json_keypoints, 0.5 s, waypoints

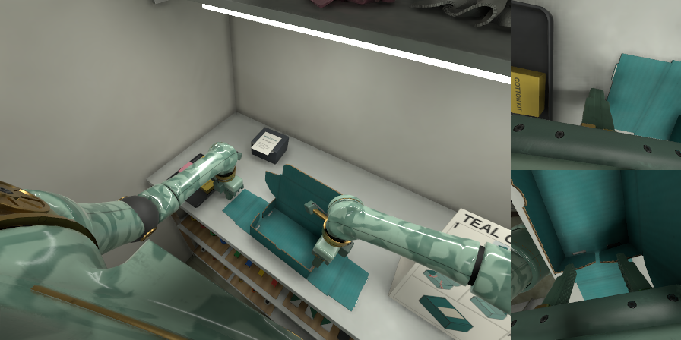R 381 -9 922, 1 1 -100, 98 -17 0, 64. L 437 351 862, 0 -1 -100, -16 -99 1, 0. Base. Camera 86 38 1550, 56 32 -76, 50 -87 0
{"right": {"points": [380.2, -10.6, 1041.5, 340.0, -1.7, 921.3, 422.2, -16.2, 921.7]}, "left": {"points": [436.6, 351.3, 982.1, 435.5, 340.7, 862.1, 438.8, 360.4, 862.0]}, "base": [0.0, 0.0, 0.000]}

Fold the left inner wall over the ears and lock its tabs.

{"right": {"points": [379.4, -10.2, 1032.3, 338.5, -1.3, 912.3, 421.4, -16.0, 912.5]}, "left": {"points": [439.3, 339.5, 983.1, 438.1, 328.3, 863.2, 441.3, 348.0, 863.0]}, "base": [0.1, 0.0, 0.000]}
